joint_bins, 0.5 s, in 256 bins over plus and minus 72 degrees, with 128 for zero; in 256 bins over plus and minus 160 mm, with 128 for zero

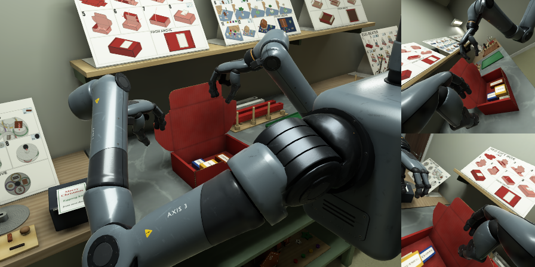R joints 40 13 -22 121 20 -94 27, 572 -14 253, 23 19 -96, 88 38 29, 31, tips 17 20 124, 25 68 125, 6 66 125, -13 40 66. L joints 22 56 3 112 100 -75 -33, 556 233 203, 16 -32 -94, -39 85 -35, 45, tips 17 -16 124, 26 -78 125, 6 -78 125, -13 -40 67. Torso joints 636. Base. Camera -172 525 555, 77 -47 -42, -54 -84 -5

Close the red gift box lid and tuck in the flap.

150 128 124 110 123 118 150 31 128 134 128 127 121 128 128 121 128 128 128 128 128 128 128 128 128 128 128 121 128 128 128 128 128 128 128 128 128 128 128 128 128 128 128 128
